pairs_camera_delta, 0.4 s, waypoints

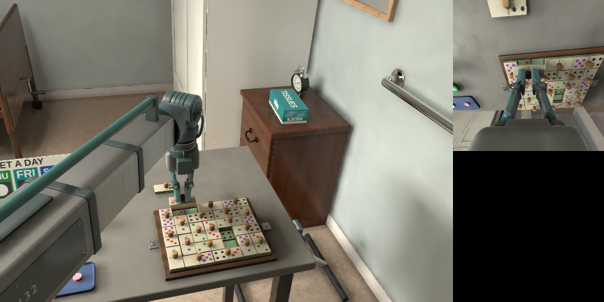R -105 103 970, -5 84 54, 98 -7 21, 11. Base. Camera 1485, 4 -84 -54

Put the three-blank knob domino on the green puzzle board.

position x=+6 y=+12 z=+6 rotation rx=-0.1 ry=-2.2 rz=-1.8 grip=-4 | base forward=+0 left=+0 turn_left=+0.0
